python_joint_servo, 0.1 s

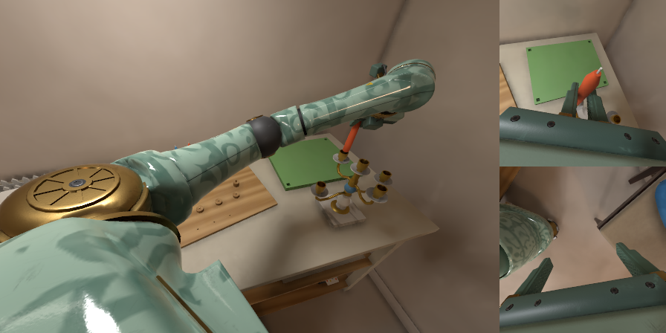R joints -2 8 25 113 139 138 72, 304 -399 771, 0 0 -100, 58 -82 0, 110. L joints 83 18 -55 71 66 -127 -68, 687 239 1130, 55 43 -71, 61 -79 -1, 16. Torso joints 346. Base. Head 50 41. Camera 117 64 1391, 48 58 -66, 77 -64 0
right.servo_j([-0.039, 0.135, 0.434, 1.975, 2.421, 2.411, 1.252])
right.gripper.move(0.110)
left.servo_j([1.456, 0.318, -0.960, 1.243, 1.156, -2.211, -1.189])
left.gripper.move(0.016)
torso.move(0.346)
base.move(0.000, 0.000, 0.000)
head.move(0.874, 0.717)

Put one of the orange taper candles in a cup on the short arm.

left.servo_j([1.444, 0.326, -0.964, 1.250, 1.148, -2.200, -1.191])
left.gripper.move(0.011)
